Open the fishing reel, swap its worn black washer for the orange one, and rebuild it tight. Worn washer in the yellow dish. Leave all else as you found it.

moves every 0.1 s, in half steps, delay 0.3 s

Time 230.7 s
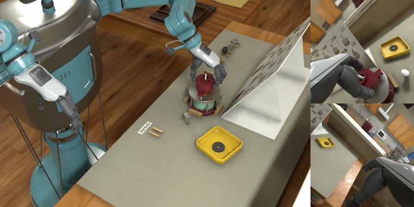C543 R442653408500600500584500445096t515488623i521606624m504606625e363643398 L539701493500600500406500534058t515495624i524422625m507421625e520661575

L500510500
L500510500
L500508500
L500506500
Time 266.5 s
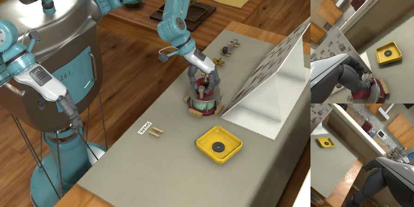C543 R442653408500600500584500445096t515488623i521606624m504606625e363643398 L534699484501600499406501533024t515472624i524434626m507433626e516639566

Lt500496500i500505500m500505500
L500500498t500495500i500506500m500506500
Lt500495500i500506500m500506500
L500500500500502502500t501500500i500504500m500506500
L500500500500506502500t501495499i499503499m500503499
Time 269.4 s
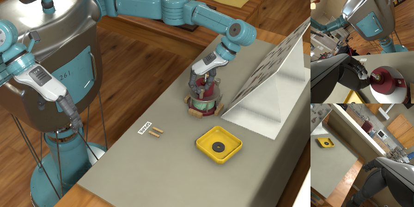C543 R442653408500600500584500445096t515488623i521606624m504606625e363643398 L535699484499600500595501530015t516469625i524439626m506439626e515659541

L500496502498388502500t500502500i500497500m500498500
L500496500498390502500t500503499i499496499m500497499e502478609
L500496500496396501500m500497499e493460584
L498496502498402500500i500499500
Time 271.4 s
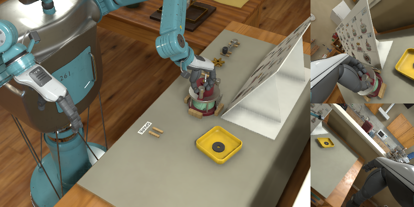C543 R442653408500600500584500445096t515488623i521606624m504606625e363643398 L534699484501600500412501452024t515473625i524434626m506433625e510635543

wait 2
Lt500495500i500505500m500504500
Lt500494500i500506500m500505500
Lt500494500i500506500m500505500
L500500502500502500500t500499500i499506500m500505500
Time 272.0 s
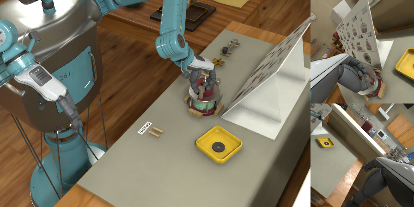C543 R442653408500600500584500445096t515488623i521606624m504606625e363643398 L534699484501600500412501452024t515473625i524434626m506433625e510635543

L500500502500504500500t500493498i499504499m500503499
L500500500500508500500t501483494i498508497m500506497e497490506
L498500500502516500500t502477492i498510496m499508496
L500500500500534500500
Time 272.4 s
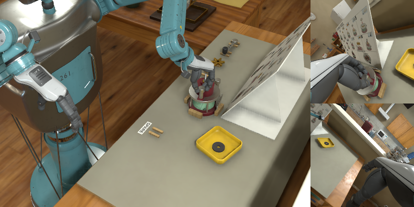C543 R442653408500600500584500445096t515488623i521606624m504606625e363643398 L534699484501600500412501453016t515470625i524439626m506438626e510635544

L502500502500548500500i498512496m500509496
L500502502500554500500t502478492m500510496
L500502502500554500500t502476491i497513495
L500502500500554502500
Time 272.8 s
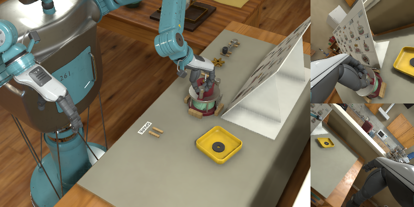C543 R441653408500600500584500445096t515488623i521606624m504606625e363643398 L534699484501600500405501469013t516467624i524439626m506439625e511633549

L502502500500554502500e510502550
L500502502500554500500
L500502502500554500500
L502502502500554500500
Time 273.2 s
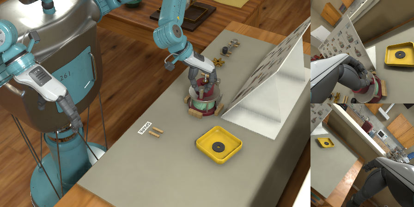C543 R442653408500600500584500445096t515488623i521606624m504606625e363643397 L534699484500600500400500508013t516467624i524439626m506439625e514634559

L502502502500554500500
L502502500500554500500e507516543
L502502500500554502500
L502500502500554502500
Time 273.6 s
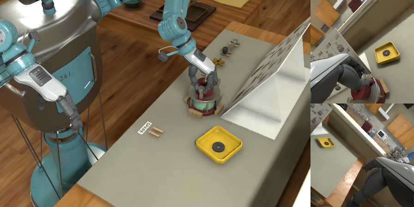C543 R441653408500600500584500445096t515488623i521606624m504606625e363643397 L534699484501600500411501546013t516467624i524439626m506439625e515637569

L502502500500554500500
L502502500500554500500t501476491e503516523
L502500500500554500500
L502500500500554500500
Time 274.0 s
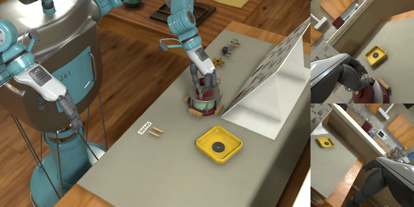C543 R442653408500600500584500445096t515488623i521606624m504606625e363643398 L534699484500600500436500577013t516467624i524439626m506439625e516641577

L500502500500554500500
L500502500500554500500
L500500500500554500500
L500500500500556500500
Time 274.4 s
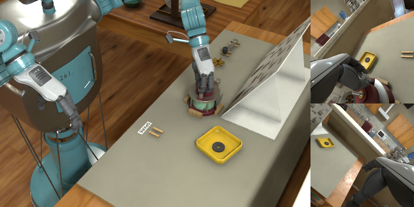C543 R442653408500600500584500445096t515488623i521606624m504606625e363643398 L534699484500600499471501596013t516467624i523439626m506439625e518645579

L500502500500556500500t499477491
L500502500500556500500e506520469
L500500500500550500500
L500500500500536500500
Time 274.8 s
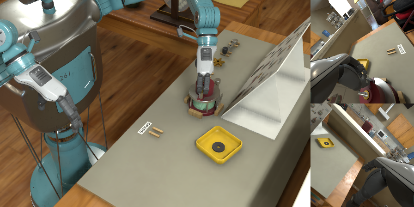C543 R442653408500600500584500445096t515488623i521606624m504606625e363643398 L534699485500600499510501599013t517467624i523439626m506440625e519652576

L498500500500524498500t496477491
L500500500500492500500
hold
hold
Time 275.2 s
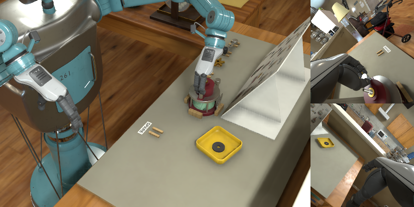C543 R442653408500600500584500445096t515488623i521606624m504606625e363643398 L535699484499600499540501592013t519467624i523438626m505440625e520655571

L500500500t495477491
hold
Lt496486496i499508498m500505498
L500500500502500498500t500498500i500501500m500501500
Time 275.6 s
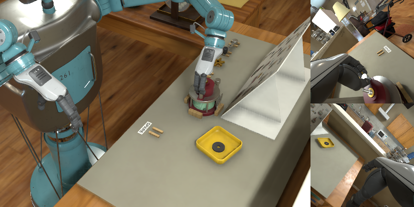C543 R442653408500600500584500445096t515488623i521606624m504606625e363643398 L534699485499600499534501594013t518467624i523438626m505440625e520654573

Lt500501500i500499500m500499500
Lt500501500i500499500m500498500
L500496500t500502499i500498499
L500480500i500498500m500498500
L500464500t499507500i499493500m500493500
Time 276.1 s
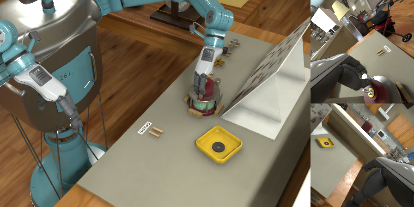C543 R442653408500600500584500445096t515488623i521606624m504606625e363643398 L534699485500600500534500594017t518469625i524437626m505438625e520654572

L500450500t498509500i500492500m501491500
L503448506500494500500t498507500e496472501
L513460524500480500500t498504500i500498500e492470529
L526478546500462500500e490482559
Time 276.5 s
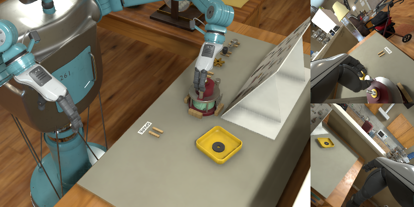C543 R442653408500600500584500445096t515488623i521606624m504606625e363643398 L535693485500600500534500594029t517475624i523430626m506432625e520652572

L537492569500444500500e487488581
L546502583502432500500
L547506585500428500500
L544516582500428500500
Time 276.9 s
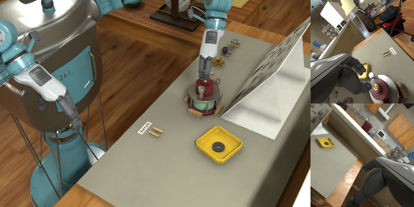C543 R442653408500600500584500445096t515488623i521606624m504606625e363643398 L539687494500600500509500600035t516478624i523428626m506428625e517647583

L541536576500428500500
L534556561500428500500e482510546
L523574541500428500500e491510525
L513580522500434500500e502512502
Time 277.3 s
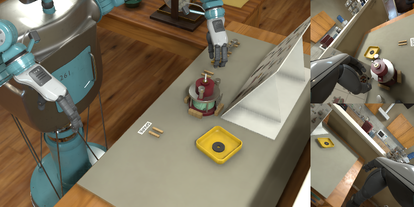C543 R441653408500600500584500445096t515488623i521606624m504606625e363643398 L549691511500600500458500591035t516479624i523428626m506428625e512648600

L505570509500448500500e509514489
L502550500500464500500e510508485
L500522498500482500500
L500506500500494500500
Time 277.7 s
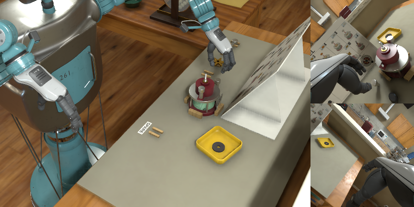C543 R442653408500600500584500445096t515488623i521606624m504606625e363643398 L552706517500600500421500562035t515479624i523428626m506428625e512651602

hold
hold
hold
hold
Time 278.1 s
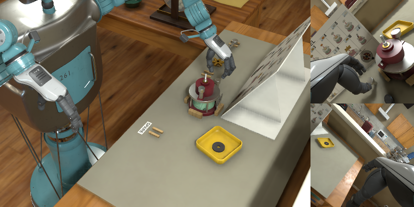C543 R442653408500600500584500445096t515488623i521606624m504606625e363643398 L552709517500600500417500555035t515479624i523428626m506428625e512651601

hold
L500512500t500494500i500506500m500505500
L500524500i500507500
L500534500t500494500i500507500m500505500
L500536500t500495500i500507500m500505500
L500528500t499496500i500507500m500505500
L500518500t499496500i500507499m500505500
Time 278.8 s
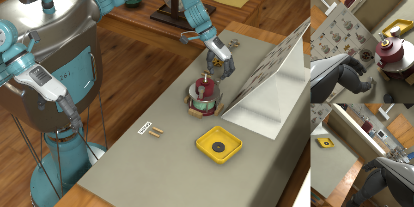C543 R442653408500600500584500445096t515488623i521606624m504606625e363643398 L552713517500600500417500555026t516474625i523434626m506432625e513653600

L500508500t500496500i500507499m500506500
Lt500498499i500503499m500501499
Lt501492498i500503499m500502499
Lt501486496i499505498m500504497
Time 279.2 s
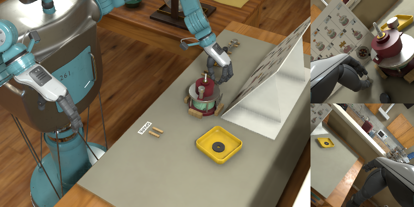C543 R442653408500600500584500445096t515488623i521606624m504606625e363643398 L552718517500600500417500555016t515470625i524441626m506437626e513654600

Lt501485496i499506498m500506498
Li498507498m500507497
hold
L500496500
